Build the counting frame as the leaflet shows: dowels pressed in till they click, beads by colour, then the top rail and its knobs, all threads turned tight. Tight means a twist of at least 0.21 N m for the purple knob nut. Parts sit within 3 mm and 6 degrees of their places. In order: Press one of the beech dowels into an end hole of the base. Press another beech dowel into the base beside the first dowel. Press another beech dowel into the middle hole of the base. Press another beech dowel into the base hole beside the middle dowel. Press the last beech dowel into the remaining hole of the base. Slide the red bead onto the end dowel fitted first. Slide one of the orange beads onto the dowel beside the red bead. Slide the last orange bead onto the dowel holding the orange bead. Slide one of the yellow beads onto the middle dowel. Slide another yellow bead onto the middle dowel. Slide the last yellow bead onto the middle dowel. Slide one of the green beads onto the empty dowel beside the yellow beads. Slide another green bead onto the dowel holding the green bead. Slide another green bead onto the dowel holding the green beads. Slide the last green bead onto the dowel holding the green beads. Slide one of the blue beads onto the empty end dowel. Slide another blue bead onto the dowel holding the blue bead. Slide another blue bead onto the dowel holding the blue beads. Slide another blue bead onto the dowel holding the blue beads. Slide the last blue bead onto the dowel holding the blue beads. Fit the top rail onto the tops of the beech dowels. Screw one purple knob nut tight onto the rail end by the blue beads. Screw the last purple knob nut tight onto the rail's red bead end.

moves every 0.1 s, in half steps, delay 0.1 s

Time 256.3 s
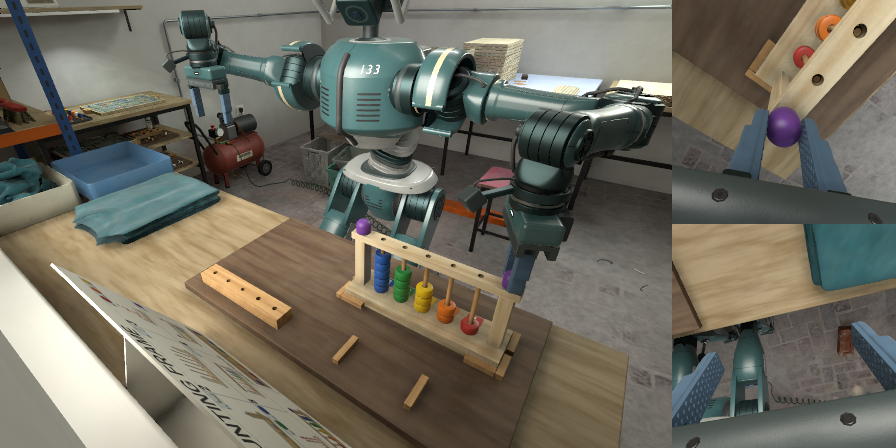C532 R420567494501600501421500562110e406539562 L566593354501600500540500592027e622548403

L500500500500616500500
L500500500500618500500
L500500500501618498500
L500500500501618498500
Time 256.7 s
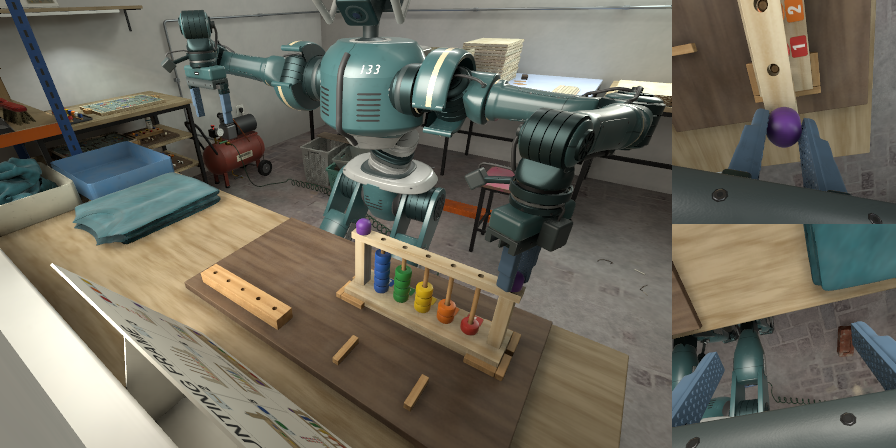C532 R420567494501600501421500562110e406539562 L566593354501600500592499540027e622547403

L500500500500618500500
L500500500500618500500
L500500500500618500500
L500500500501618498500
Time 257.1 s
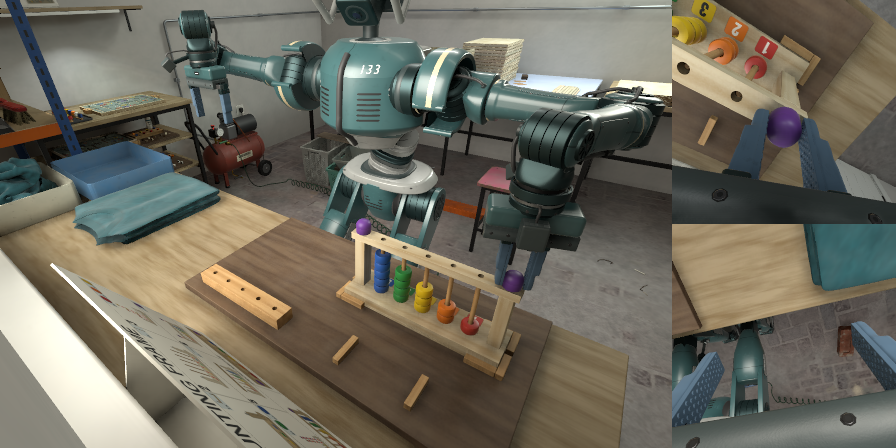C532 R420567494501600501421500562110e406539562 L566593354501600500585499447027e622548403

L500500500500618498500
L500498498500618500500
L500498498500618500500
L500498498500618500500
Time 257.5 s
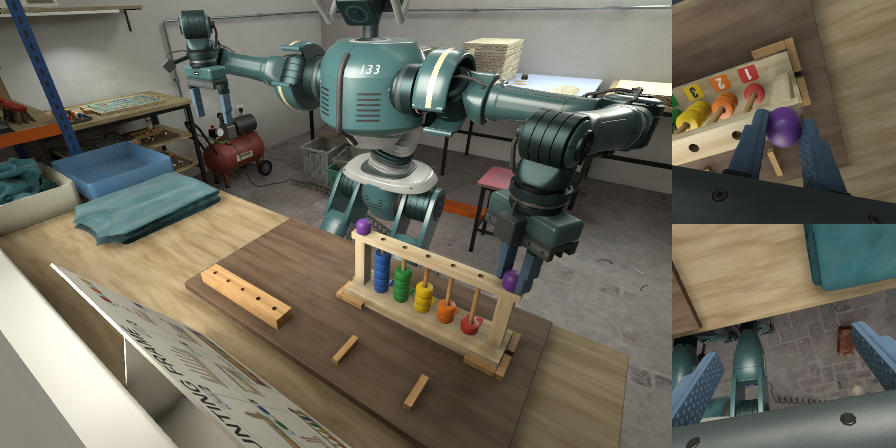C532 R420567494501600501421500562110e406539562 L566593354501600500515500401027e622548403

L500498500500618500500
L500498500500618500500
L500498500500618500500
L500498500500618500500
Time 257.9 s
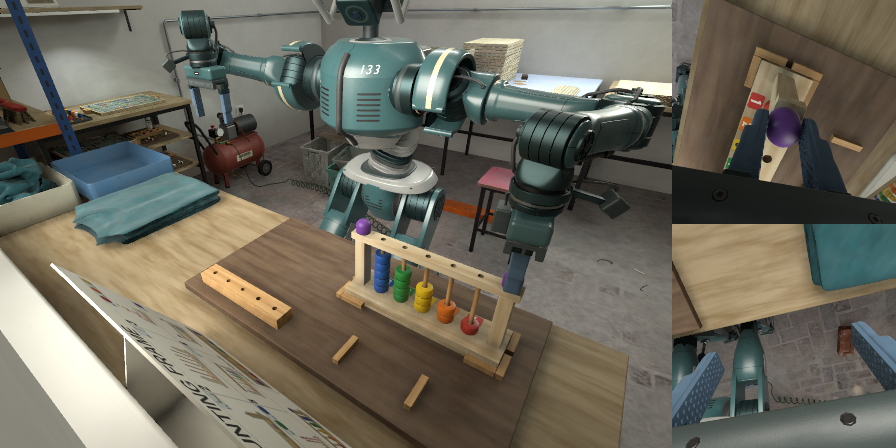C532 R420567494501600501421500562110e406539562 L566593354501600500443501418027e622548403

L500498500500618498500
L500498500500618498500
L500498500501618498500
L500498500502616500500
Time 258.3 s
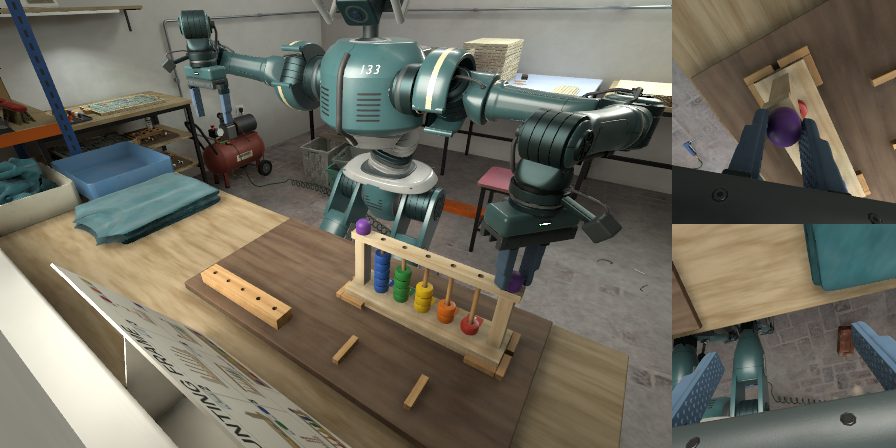C532 R420567494501600501421500562110e406539562 L566593354501600500400501500027e622548403

L500500500502602500500
L500498500500582500510
L500498500500548498500
hold
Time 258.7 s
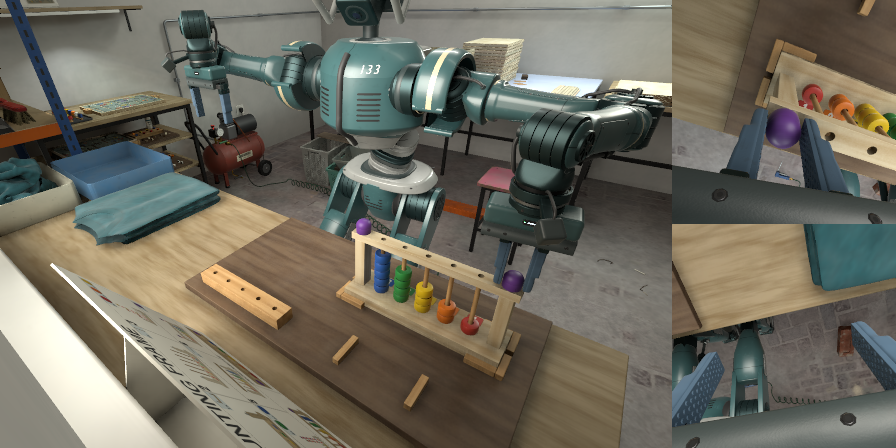C532 R420567494501600501421500562110e406539562 L566593354501600500417501556037e622548403

L500502502500502500500
L500502502500494500500
L500500500500468500500
L500500500500438500500
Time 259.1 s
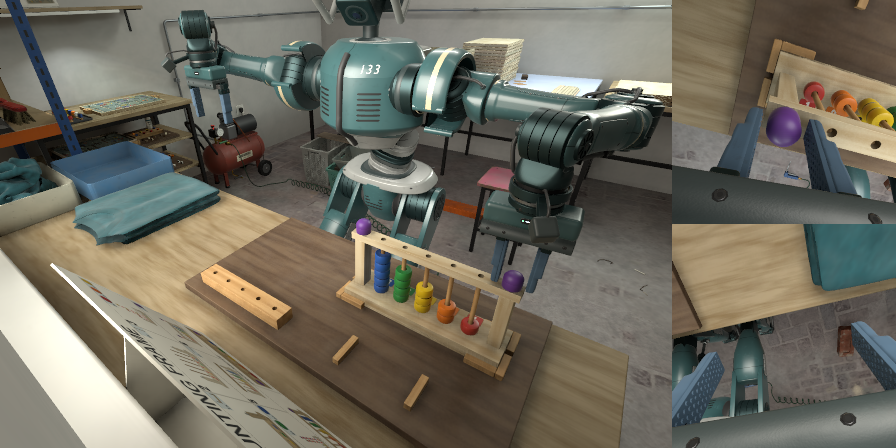C532 R420567494501600501421500562110e406539562 L566593354501600500413501549037e622548403

L502500500500410500500
L500500500500392500500
L500500500498384500500
L500500500498382500500
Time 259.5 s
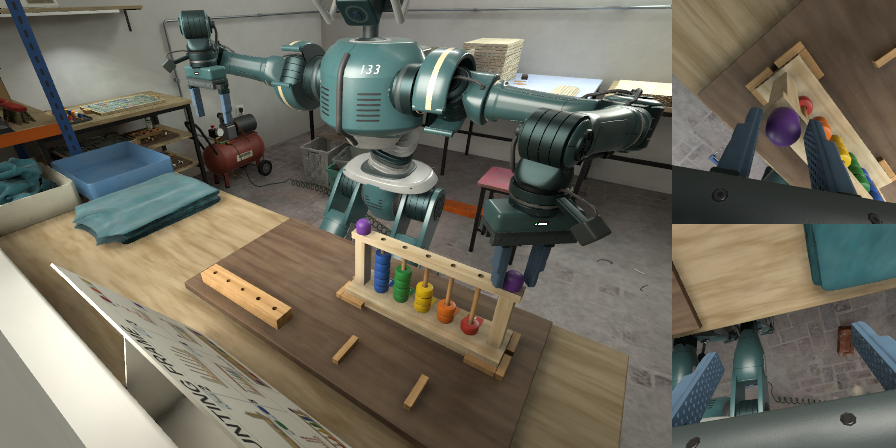C532 R420567494501600501421500562110e406539562 L566593354501600500403501477037e621548402

L500500500500382500500
L500500500500382502500
L500500500498382500500
L500500500498382500500
